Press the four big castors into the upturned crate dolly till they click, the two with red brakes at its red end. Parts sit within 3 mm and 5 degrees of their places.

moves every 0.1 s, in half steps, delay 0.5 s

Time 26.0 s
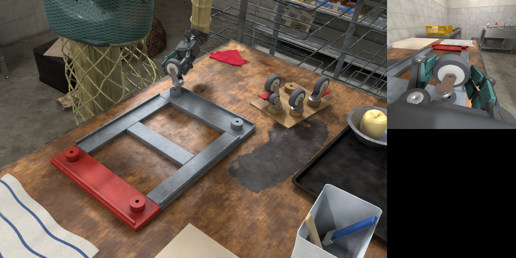C539 R486684566458520412416529546073e503558583

R500518500e511520494
hold
hold
hold
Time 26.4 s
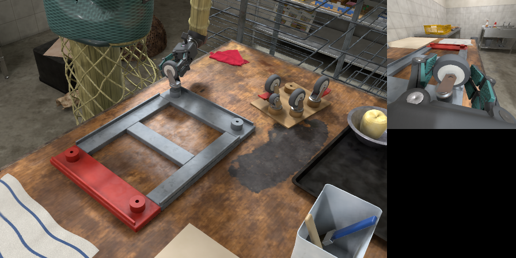C539 R484687567457520412417529547073e505560584

R501502502
R501506502
R498510501
R498510501
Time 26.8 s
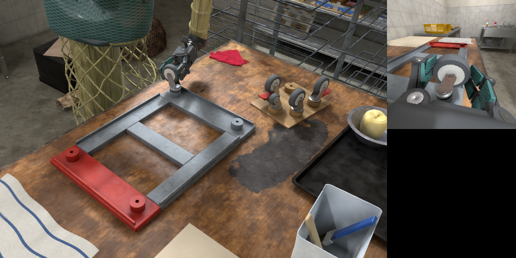C539 R484690567457520412417529547073e507564583

R500510500
R501512502
R501516502
R502520499
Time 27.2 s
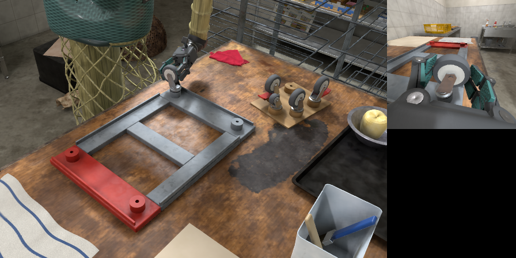C539 R484691567457520412417529547073e507564583

R502524499
R500500500504498498500
hold
hold
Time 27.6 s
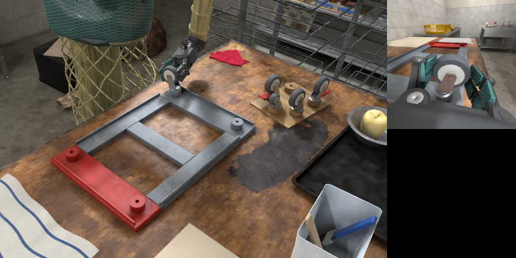C539 R484692567457519412417530547073e508566584

hold
hold
hold
R501498502
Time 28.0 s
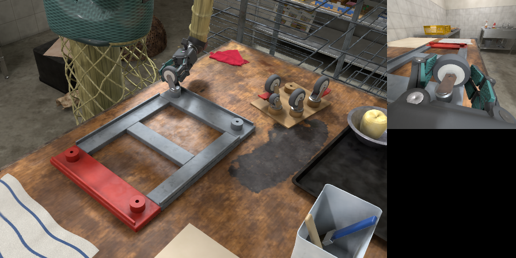C539 R484692567456518412417529547073e509567585

R501496502
R501494502
hold
hold
R498498501500500500500
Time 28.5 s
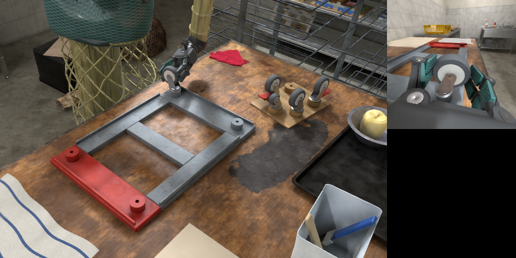C539 R484692567457518412417529547073e509566585

hold
hold
hold
hold
hold
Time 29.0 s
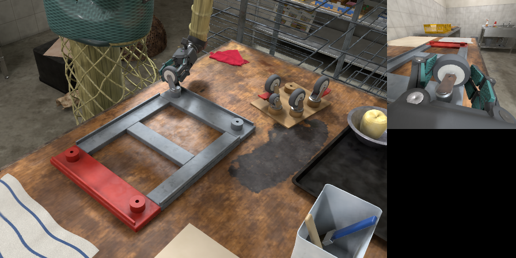C539 R484692567457519412417529547073e508566585

hold
hold
R500500500500500500522
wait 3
R502498504
R504490512
R510482522502500499500
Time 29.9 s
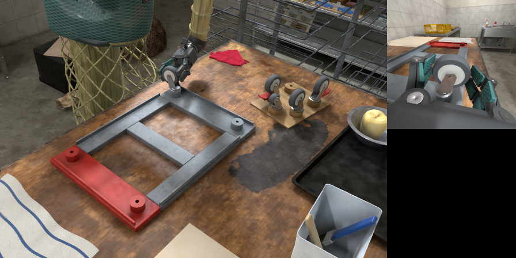C539 R484692567457519412417529547086e508566585

R515478533505500497500
R522474541511500494500e479464500
R539470543518502491500e465452480
R554468537525504487500e452444467
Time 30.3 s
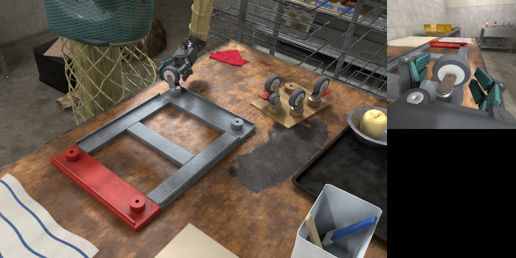C539 R484692567457519412417529547095e508565585

R569472522528502485500e448448453
R581476506530502484500e445458441
R588480494532504483500e444468430
R590482486533504482500e445478427
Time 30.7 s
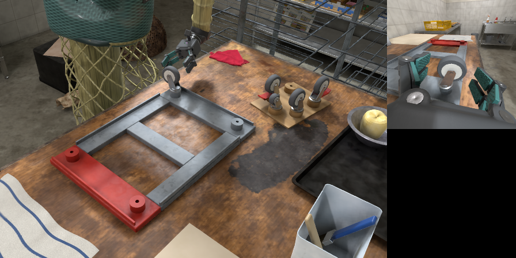C539 R489687575458526413418529549095e506559587

R591486483533502480500e447488426
R590486481533502480500e451498426
R592486480533502482500e457508428
R591488478533502482500e460514431
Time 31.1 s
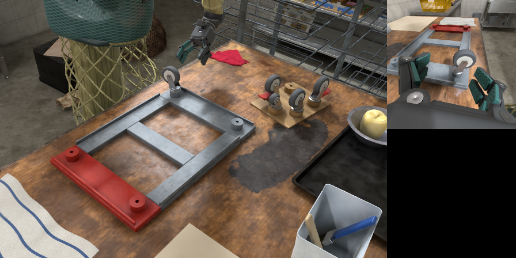C539 R505680579460549422422527557095e495549577

R591488478533502480500e464522433
R592486480533502480500e469528437
R592488480533502480500e472534440
R592494480533502480500e479540443
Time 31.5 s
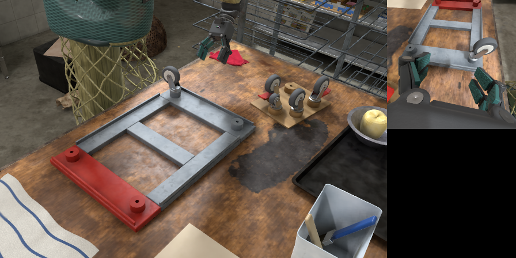C539 R524677575467572438427522565095e483546562

R593496479533502480500e485546447
R592500480533502480500e490554448
R591506478531502481500e495560453
R587512480531504481500e503564460
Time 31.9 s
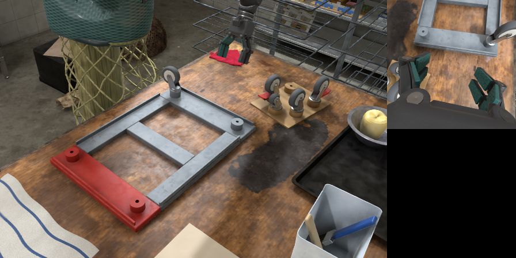C539 R544674571477588459431515571095e475550548

R579518482525504484500e508560468
R568520486518502488500
R552518490511500492500
R536512492
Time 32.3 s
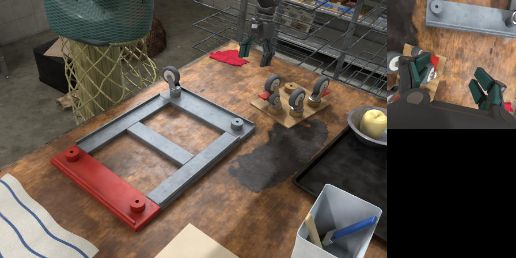C539 R565672567489598482434506575095e472560536

R518506495
R506504499
R502502499
R502502499
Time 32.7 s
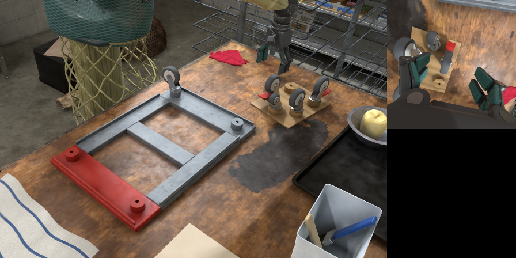C539 R581676563499600499436500577095e475573530

R503500501
hold
hold
R500502500500500500461
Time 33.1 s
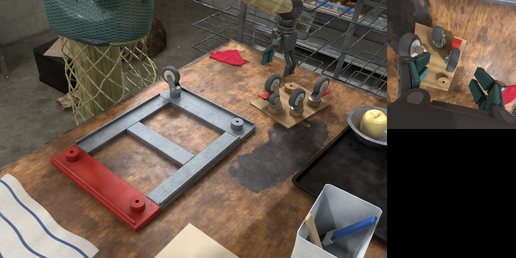C539 R584677562500600500436500577095e477575531

R500510500500502500500
R499520503
R497532504500502500500e508518498
R497538504e507522496
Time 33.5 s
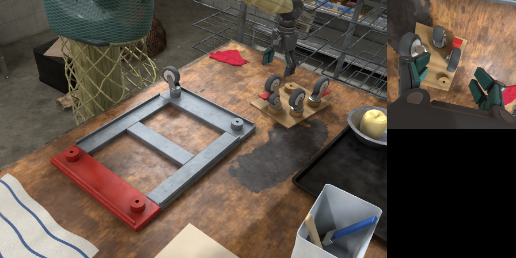C539 R585677562500600500436500577095e477576531

R499534503500502500500e509518500
R499526503e507512501
R499512503
hold
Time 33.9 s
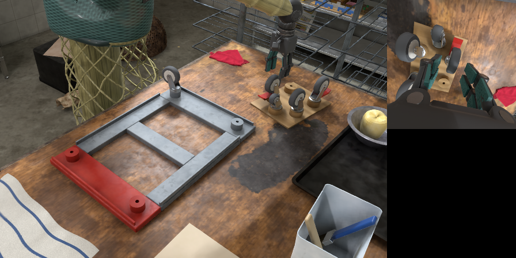C539 R585681562500600500437500577056e478578531

R500498500
R500500500
R500500500500500500460
R500500500500500500460
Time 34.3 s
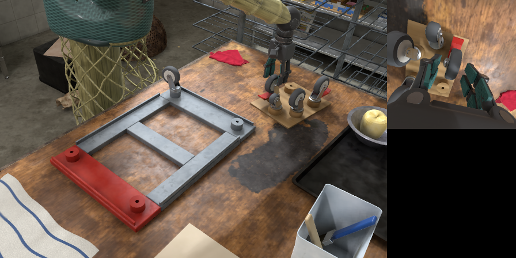C539 R584687563500600500437499578056e480580531

R500500500500500500460
R500500500500500500465
hold
hold
R501498502
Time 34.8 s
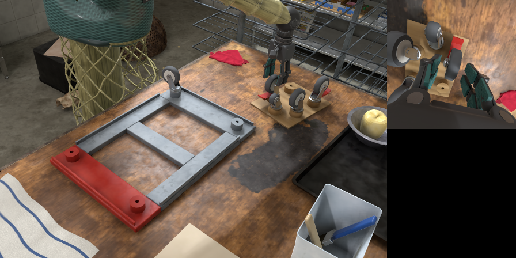C539 R584687563500600500437500578054e480581531

R501490502
R501478502
R498464501
R496456497
R484452488e475478488
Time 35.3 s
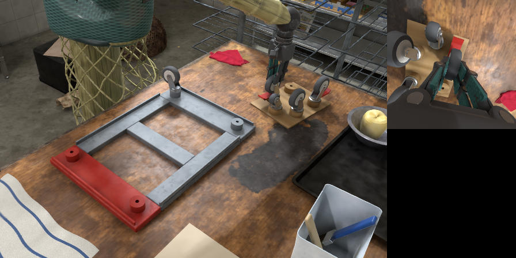C539 R584687563500600500437499578021e480581531

R471454475e461478478
R453464459e446478468
R437476450e435482460
R428482441e426484456
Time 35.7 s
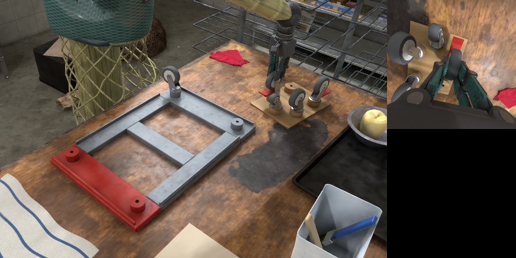C539 R584682563500600500437500578021e479578531

R420490436e421490454
R418496433e416496454
R418500433e415500457
R418498433e415502460
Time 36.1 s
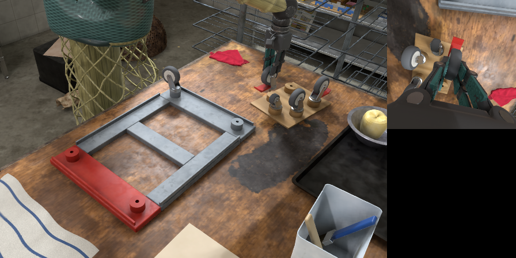C539 R576674556500600500437500578021e470573527

R418498433e413504461
R420498432e413506465
R421500429e413508470
R426500426e414514471
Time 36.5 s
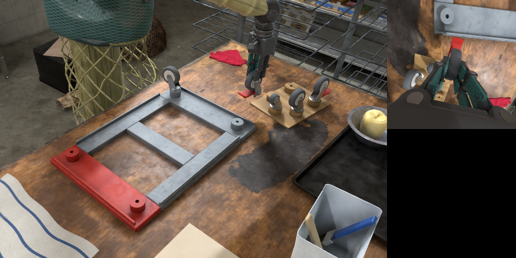C539 R559672542500600500437500578021e452571517

R427500423e415518473
R427498423e417522477
R429498423e420520482
R431498423e422522485
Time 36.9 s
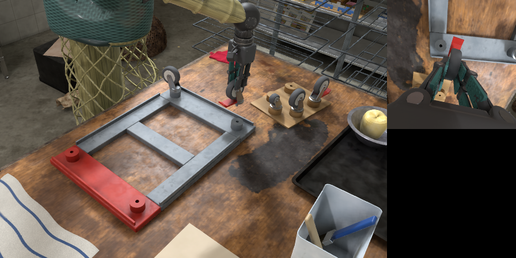C539 R541673526500600500437500578021e432572508

R432498421e424526486
R434498420e428528489
R434498420e432526491
R437500416e435528494
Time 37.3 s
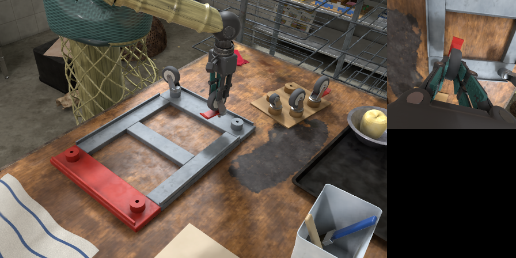C539 R524673509500600500437500578021e413576502

R438498418e441528496
R437498416e444530496
R438496415e449528498
R440498414e453526501
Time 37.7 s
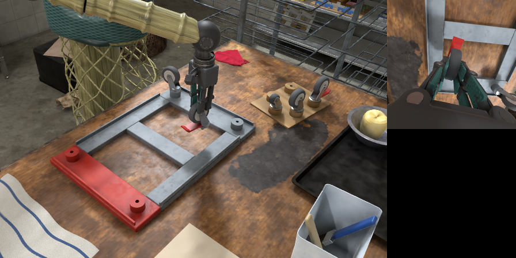C539 R509673491500600501437500578021e395582499

R441498416e460524501
R441498416e464524501
R442496413
R443496415
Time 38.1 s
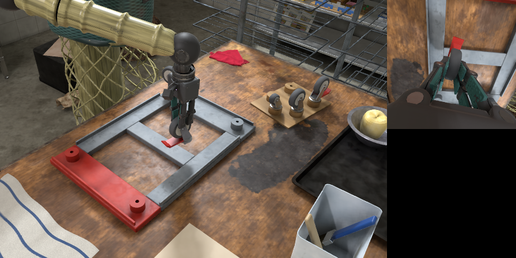C539 R494674472500600501437500578021e381589498

R447496419
R455496429
R462496441
R473494458
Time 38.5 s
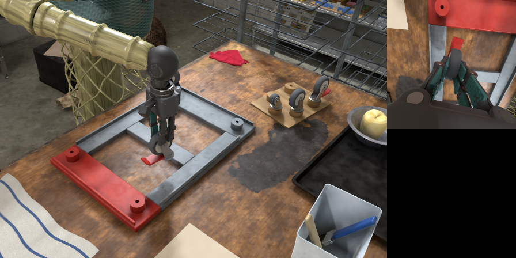C539 R480674453500600501437500578021e372595498

R482492475e497508499
R493492492e499510498
R502492504
hold
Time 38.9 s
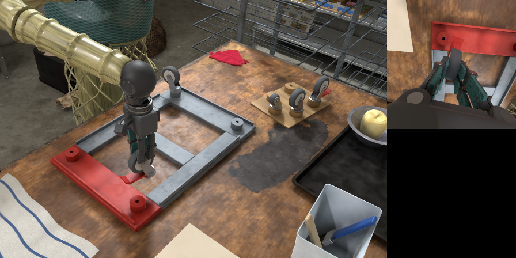C539 R469675436500600501437499578021e368598498

R507490512
hold
hold
hold
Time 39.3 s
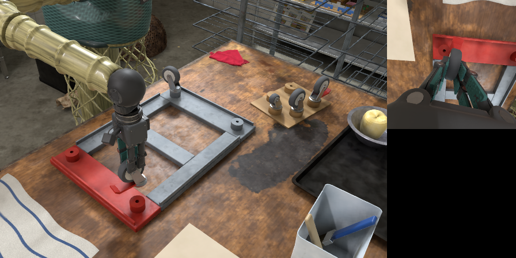C539 R464675429500600501438500578021e367599498

hold
hold
hold
R501500506
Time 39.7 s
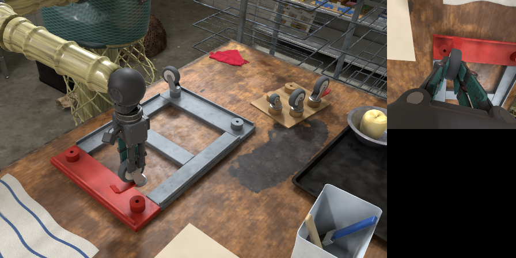C539 R464674429500600500437500578021e367598499

R502500508
R502500508
hold
hold
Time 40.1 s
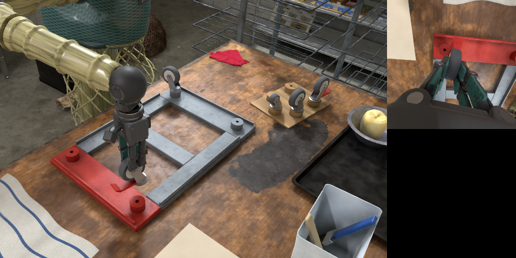C539 R465674430500600500437500578021e367598499

hold
hold
hold
hold
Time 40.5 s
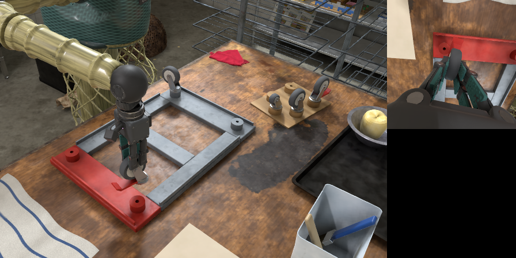C539 R465674431500600500437500578021e366598499

hold
hold
hold
hold
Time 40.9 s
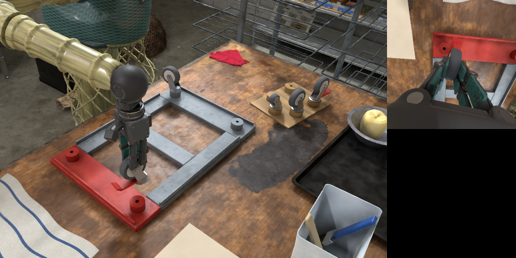C539 R465674431500600500437500578021e367598499

hold
hold
hold
hold
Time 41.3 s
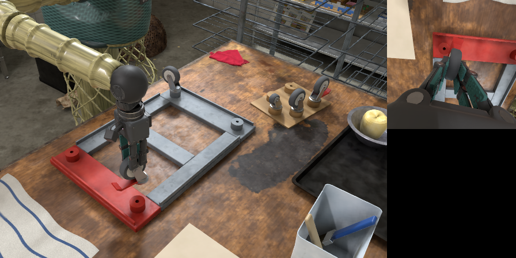C539 R465674431500600500437500578021e367598499

hold
hold
hold
hold
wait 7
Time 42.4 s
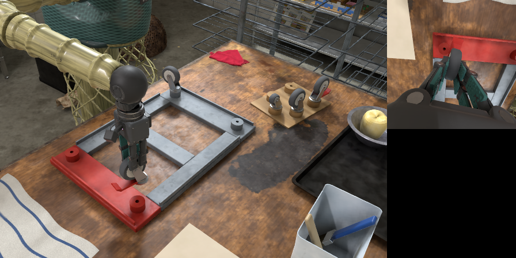C539 R465674430500600500437500578021e367598498

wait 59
R500502496
R499504485
R497506474
R497506470
R496506468
R498504471
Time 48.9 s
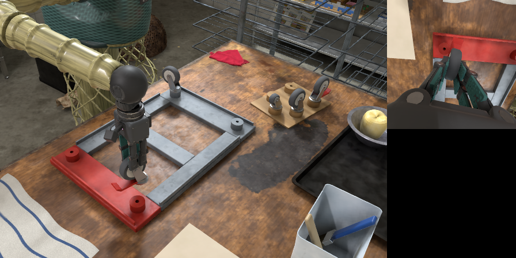C539 R465674430500600500437500578021e367598498

R498506483
R500506491
R500504496
hold
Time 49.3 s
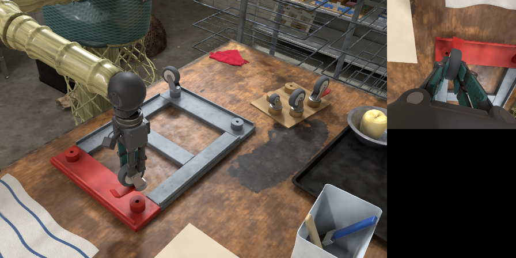C539 R464675425500600500437500578021e370597498

R501500506
hold
hold
hold
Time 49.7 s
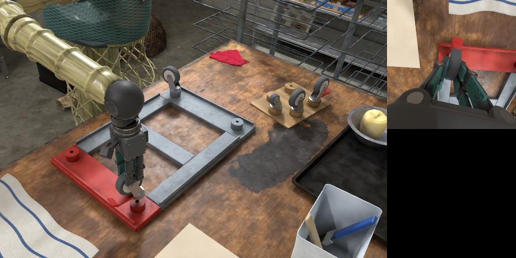C539 R464677419500600500437500578021e373596497

hold
R500500504
R500506504
R500512504
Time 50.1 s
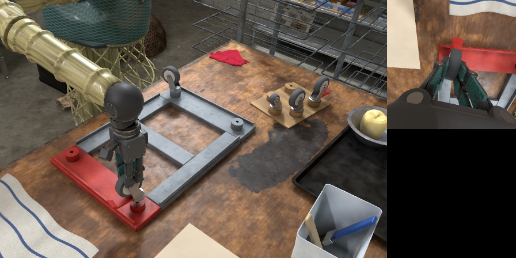C539 R464678419500600500437500578021e374596497

R501516506
hold
R500502504
hold
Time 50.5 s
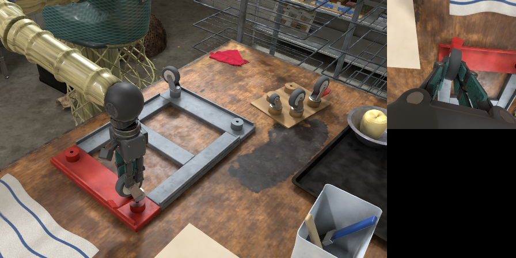C539 R464678419500600500437500578021e373596497

hold
hold
R500502504
R500508504
